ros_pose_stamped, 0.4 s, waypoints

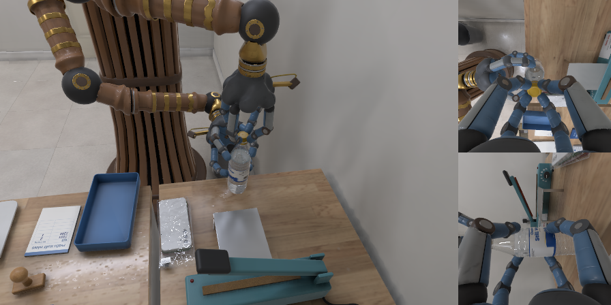R 617 310 101, 99 12 -6, -13 70 -70, 80, tips 0 -52 178, 49 -2 178, -2 47 178, -49 0 179. L 629 310 224, 0 0 -100, 70 72 0, 25, tips 0 22 178, 22 0 178, 0 -22 178, -22 0 178. Camera 1165 141 703, -69 17 -70, 18 98 6
right_pose: {position: {x: 0.6171, y: 0.3098, z: 0.1012}, orientation: {x: -0.319, y: 0.654, z: -0.221, w: 0.649}}
right_gripper: {position: 0.0796}
right_thumb: {thumb_x: 0.0000, thumb_y: -0.0522, thumb_z: 0.1781}
right_index: {index_x: 0.0490, index_y: -0.0024, index_z: 0.1783}
right_middle: {middle_x: -0.0021, middle_y: 0.0470, middle_z: 0.1781}
right_ring: {ring_x: -0.0493, ring_y: 0.0001, ring_z: 0.1785}
left_pose: {position: {x: 0.6293, y: 0.3097, z: 0.2236}, orientation: {x: 0.375, y: 0.927, z: 0.000, w: 0.001}}
left_gripper: {position: 0.0246}
left_thumb: {thumb_x: 0.0000, thumb_y: 0.0221, thumb_z: 0.1783}
left_index: {index_x: 0.0222, index_y: 0.0003, index_z: 0.1781}
left_middle: {middle_x: -0.0001, middle_y: -0.0221, middle_z: 0.1781}
left_ring: {ring_x: -0.0220, ring_y: 0.0003, ring_z: 0.1780}

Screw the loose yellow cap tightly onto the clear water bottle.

right_pose: {position: {x: 0.6172, y: 0.3101, z: 0.1012}, orientation: {x: -0.319, y: 0.654, z: -0.222, w: 0.649}}
right_gripper: {position: 0.0648}
right_thumb: {thumb_x: -0.0010, thumb_y: -0.0372, thumb_z: 0.1731}
right_index: {index_x: 0.0259, index_y: 0.0050, index_z: 0.1703}
right_middle: {middle_x: 0.0079, middle_y: 0.0270, middle_z: 0.1711}
right_ring: {ring_x: -0.0243, ring_y: -0.0062, ring_z: 0.1695}
left_pose: {position: {x: 0.6292, y: 0.3095, z: 0.2205}, orientation: {x: 0.455, y: 0.890, z: -0.001, w: 0.000}}
left_gripper: {position: 0.0097}
left_thumb: {thumb_x: 0.0000, thumb_y: 0.0011, thumb_z: 0.1656}
left_index: {index_x: -0.0087, index_y: -0.0005, index_z: 0.1592}
left_middle: {middle_x: 0.0008, middle_y: 0.0088, middle_z: 0.1581}
left_ring: {ring_x: 0.0071, ring_y: 0.0021, ring_z: 0.1600}
